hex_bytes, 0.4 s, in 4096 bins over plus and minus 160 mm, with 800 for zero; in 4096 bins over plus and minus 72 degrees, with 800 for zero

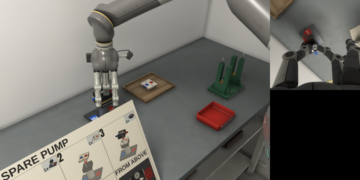R -95 651 939, 0 100 0, 13 0 -99, 13, tips 0 -20 176, 30 105 171, 0 17 177, -30 114 166. Base. Camera 803, 2 57 82, 100 -3 0

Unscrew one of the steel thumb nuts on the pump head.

8018007DA8037FE917E898007C1819800800800800853813800800800800800800
